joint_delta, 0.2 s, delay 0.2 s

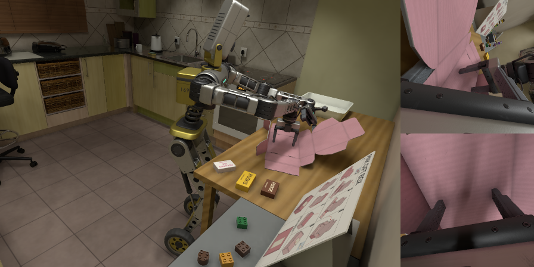R joints 86 11 -97 79 88 -82 -22, 468 -5 15, 0 -1 -100, 100 0 0, 90. L joints 64 26 -59 43 136 -78 -40, 584 93 93, -1 -96 -26, -63 -20 75, 110. Torso joints 396. Base. Camera 352 -1273 611, -24 87 -44, 95 29 7

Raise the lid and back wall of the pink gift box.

R492498495496495509500501 L497522473534488451300493 T499 B500500500
